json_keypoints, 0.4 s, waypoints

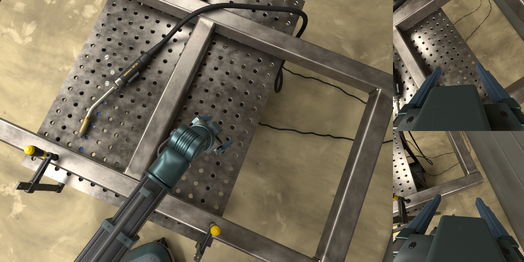R 624 14 1242, 57 18 -80, 31 -95 0, 80. L 679 523 1222, 44 15 -88, 27 -96 -3, 80. Camera 547 374 2110, 8 19 -98, 92 -38 0
{"right": {"points": [555.4, -8.5, 1338.1, 608.5, 61.2, 1242.0, 639.2, -33.9, 1242.0]}, "left": {"points": [625.6, 505.1, 1328.0, 692.6, 474.8, 1220.7, 665.4, 571.0, 1223.2]}}

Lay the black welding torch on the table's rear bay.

{"right": {"points": [555.3, -8.1, 1338.7, 608.2, 61.6, 1242.4, 638.9, -33.6, 1242.4]}, "left": {"points": [565.1, 642.9, 1336.0, 647.1, 621.2, 1237.5, 612.7, 715.1, 1238.9]}}
